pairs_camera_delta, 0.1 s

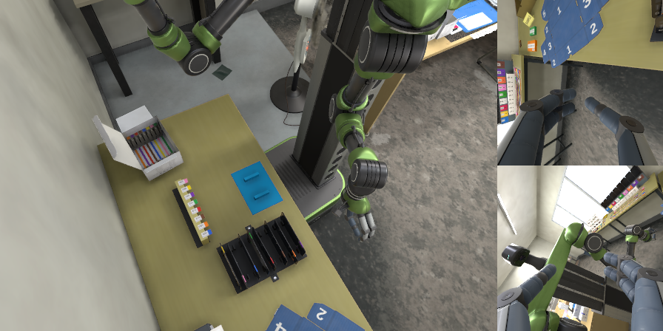R -49 -425 669, 95 32 -2, -28 85 45, 70, tips 0 -44 145, 12 43 147, -12 43 147. L 336 206 985, 24 91 35, -37 -25 90, 13, tips 0 16 146, 12 -14 147, -12 -14 147. Base. Camera 1963, 0 -46 -89

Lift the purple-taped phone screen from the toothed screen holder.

R: position x=+2 y=+4 z=-2 rotation rx=+0.2 ry=-0.1 rz=+0.0 grip=+1 thumb thumb_x=+0 thumb_y=+0 thumb_z=+0 index index_x=+0 index_y=+0 index_z=+0 middle middle_x=+0 middle_y=+0 middle_z=+0 | L: position x=+1 y=+3 z=+0 rotation rx=+0.2 ry=-0.1 rz=+0.1 grip=+1 thumb thumb_x=+0 thumb_y=+0 thumb_z=+0 index index_x=+0 index_y=+0 index_z=+0 middle middle_x=+0 middle_y=+0 middle_z=+0 | base forward=+0 left=-13 turn_left=+0.0
